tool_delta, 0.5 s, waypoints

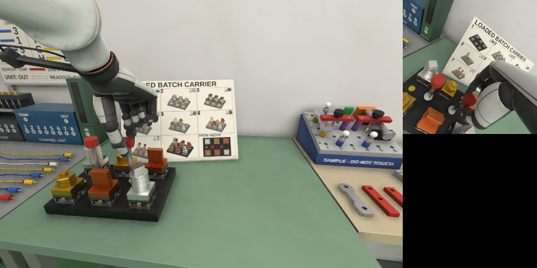R -186 204 422, 0 100 2, 10 -2 99, 18, tips 18 39 176, 26 93 178, 9 63 98, -14 59 88, -31 58 79. Base. Camera 1180, 0 40 92, 100 1 0

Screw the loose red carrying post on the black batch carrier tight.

R500500500500500500482t489518499i511483498m500500500r500500500l501500499
